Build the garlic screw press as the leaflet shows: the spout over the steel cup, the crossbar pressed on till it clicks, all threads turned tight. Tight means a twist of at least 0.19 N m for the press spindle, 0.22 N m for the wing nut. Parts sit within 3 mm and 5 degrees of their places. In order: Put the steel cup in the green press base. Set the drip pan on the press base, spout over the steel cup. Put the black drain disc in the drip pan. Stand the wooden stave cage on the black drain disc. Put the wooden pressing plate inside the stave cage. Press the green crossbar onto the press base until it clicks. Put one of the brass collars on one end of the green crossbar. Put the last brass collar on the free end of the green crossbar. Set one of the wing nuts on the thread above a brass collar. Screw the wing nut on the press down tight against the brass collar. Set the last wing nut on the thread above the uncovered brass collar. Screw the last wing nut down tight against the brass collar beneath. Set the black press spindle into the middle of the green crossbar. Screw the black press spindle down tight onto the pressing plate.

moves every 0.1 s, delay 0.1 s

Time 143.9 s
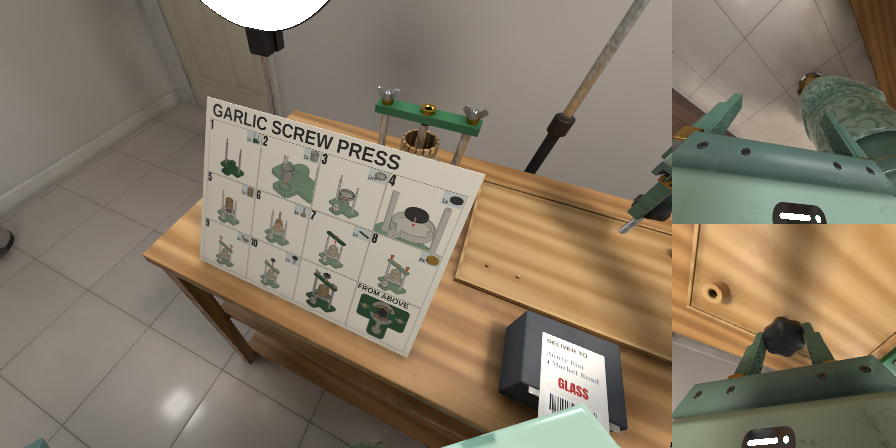C551 R636599337500600500404500474051e635537265 L406664235500600500597500523110e412589164

B526535477
B521529481
B514519488
hold
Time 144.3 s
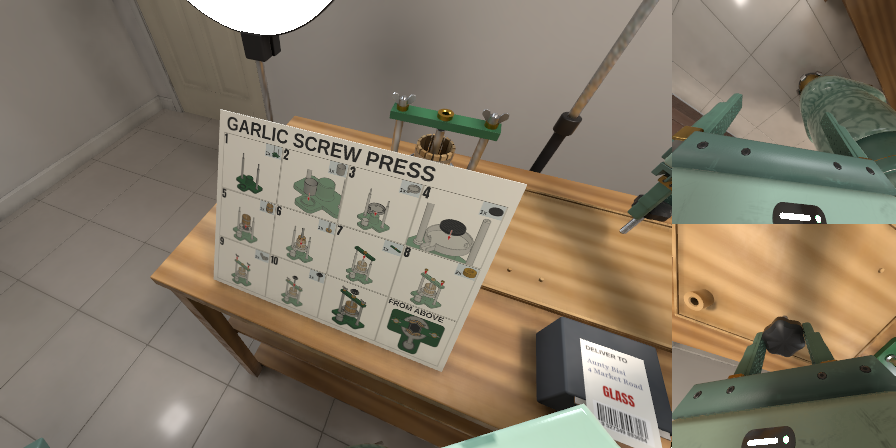C551 R636599337500600500404500474051e634537265 L406664235501600500597500523110e410589166

hold
R502500499
hold
hold
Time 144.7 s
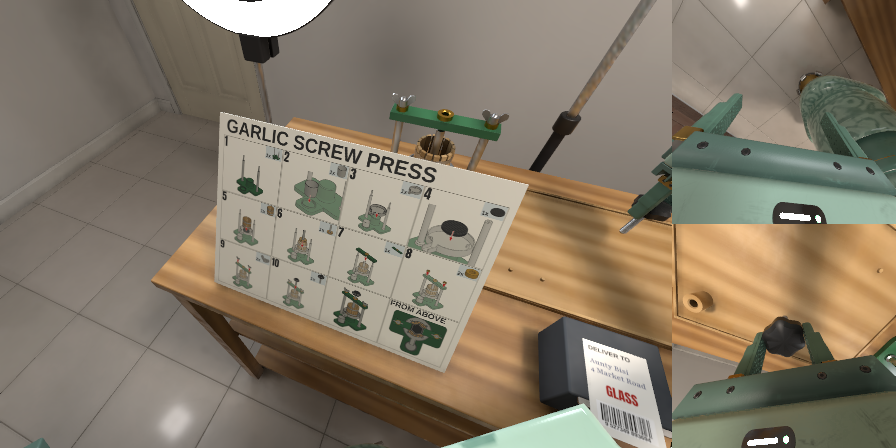C551 R636599337500600500404500474051e633537265 L405664235500600500597500523110e409589166

hold
hold
hold
hold
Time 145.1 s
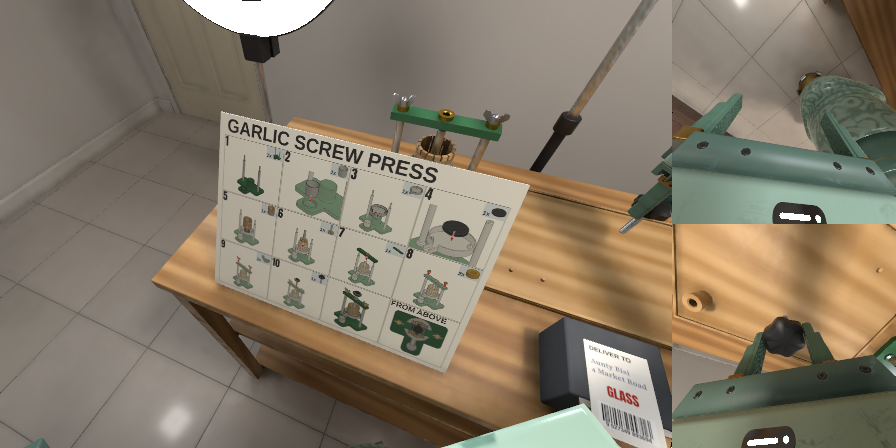C551 R636599337500600500404500474051e633537265 L405664235500600500597500523110e410589166

R489490504500497500500
R478481508500494500500
R468473512500492500500
R463469514500491500500
